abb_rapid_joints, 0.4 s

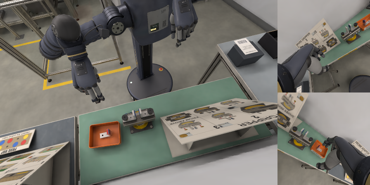R joints -4 85 44 126 84 -99 42, 389 -410 242, 0 0 -100, 98 -20 0, 70, tips 15 4 124, 23 89 125, 7 89 125, -10 40 66, -21 39 60. L joints 128 13 -78 115 95 -94 93, 353 -55 293, 0 0 -100, -98 20 0, 19, tips 15 -23 124, 15 -71 125, 7 -43 74, -10 -41 66, -22 -39 59. Torso joints 616. Camera 677 -334 668, -43 12 -90, 42 90 -8
T_ROB_R: MoveAbsJ [-3.5,85.4,44.3,126.2,83.6,-99.1,41.7], vmax, fine, tool0;
T_ROB_R: g_MoveTo 70.4;
T_ROB_R: Set_thumb [14.7,4.0,124.0];
T_ROB_R: Set_index [23.5,89.5,124.9];
T_ROB_R: Set_middle [6.7,89.3,124.9];
T_ROB_R: Set_ring [-9.5,39.7,65.7];
T_ROB_R: Set_little [-20.9,38.8,59.7];
T_ROB_L: MoveAbsJ [127.7,13.4,-78.1,115.0,94.9,-93.6,92.8], vmax, fine, tool0;
T_ROB_L: g_MoveTo 19.2;
T_ROB_L: Set_thumb [14.8,-23.0,123.9];
T_ROB_L: Set_index [14.9,-70.9,125.1];
T_ROB_L: Set_middle [6.7,-43.4,73.8];
T_ROB_L: Set_ring [-10.0,-40.5,65.9];
T_ROB_L: Set_little [-21.6,-39.4,59.2];
Set_torso [615.8];

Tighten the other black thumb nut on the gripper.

Stop;
